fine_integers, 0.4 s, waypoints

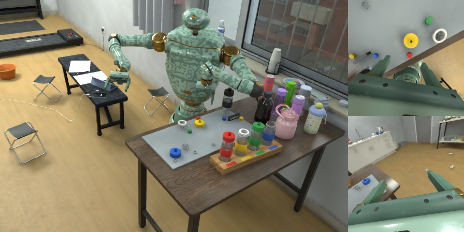R 558 -311 976, 92 25 -30, 26 -97 -1, 110. L 350 168 907, 1 1 -100, 20 -98 -1, 81. Base. Camera 1961 555 1840, -79 -28 -54, -37 93 6
55810,-31101,97551,-23874,-3053,-17563,11000,34952,16823,90702,-31146,-3222,-212,8076,0,0,0

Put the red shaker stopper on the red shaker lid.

55856,-30987,97552,-23833,-3163,-17539,11000,33014,13728,83523,-31134,-4174,-84,8076,-14,16,-4
